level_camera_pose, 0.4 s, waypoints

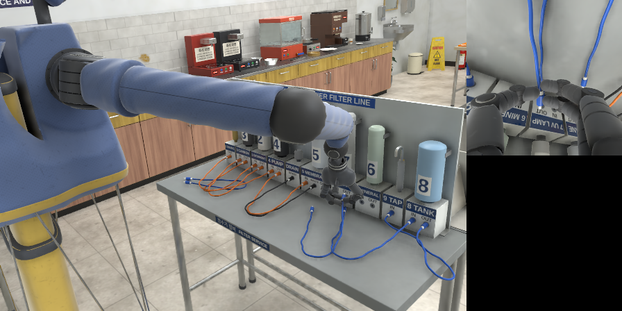R 327 708 1300, 15 93 35, -91 -1 42, 2, tips 0 -19 160, 15 3 161, -15 8 162. Camera 788, -3 36 93, 100 8 0
R582677575515593535409499542002t500500500i500500500m500500500

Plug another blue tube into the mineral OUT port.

R597682569515598515432499574000t500511494i500494496m500489494
